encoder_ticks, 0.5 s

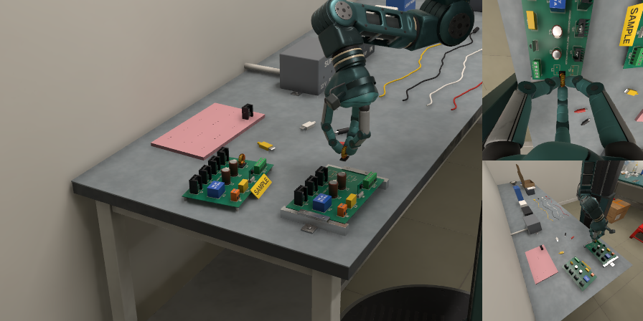R joints -41 -13 120 42 -105 94, 203 203 88, 5 5 -100, 74 -67 0, 7, tips 0 -12 153, 11 6 154, -9 5 153. Torso joints 780. Base. Camera -13 1522 763, 27 -84 -47, -96 -29 -4
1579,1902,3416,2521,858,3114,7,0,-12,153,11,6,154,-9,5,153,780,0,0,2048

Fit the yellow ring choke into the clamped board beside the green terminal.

1553,1898,3339,2512,937,3144,0,0,-7,151,3,2,151,-2,2,149,780,0,0,2048
